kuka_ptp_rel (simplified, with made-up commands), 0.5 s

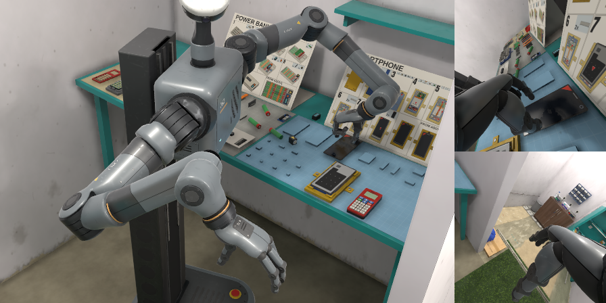R joints -36 55 63 136 83 -88 8, 351 -495 254, 0 0 -100, 100 0 0, 96, tips 17 -13 122, 29 106 123, 6 107 125, -18 107 121. L joints 85 76 -109 84 -70 97 4, 448 366 59, -2 0 -100, 97 -23 -2, 28, tips 17 -15 124, 26 -75 125, 6 -44 74, -13 -40 66. Torso joints 667. Base. Camera 519 -1188 1026, -25 78 -57, 95 32 2

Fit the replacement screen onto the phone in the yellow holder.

R: PTP_REL {A1 -0.03, A2 -0.08, A3 0.11, A4 0.12, A5 0.04, A6 -0.06, A7 0.02}
L: PTP_REL {A1 -1.84, A2 -0.51, A3 -0.33, A4 -1.48, A5 -0.62, A6 -1.67, A7 -1.32}
L: GRIP(38.0)
L: SET_middle({middle_x 0.0, middle_y 0.0, middle_z 1.5})
L: SET_ring({ring_x 0.0, ring_y 0.0, ring_z 1.6})
